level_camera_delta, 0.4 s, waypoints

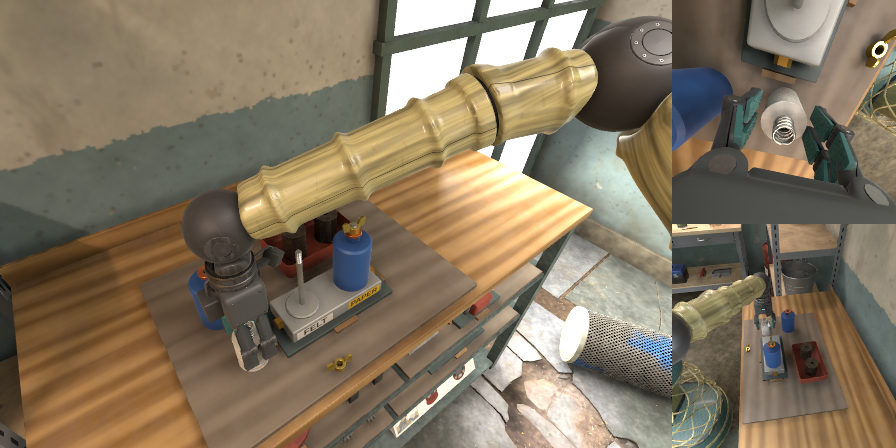R -130 518 325, 0 100 -1, 58 -1 -82, 64. Camera 593, 1 65 76, 100 -1 0

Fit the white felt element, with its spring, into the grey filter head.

R500496500500500500481
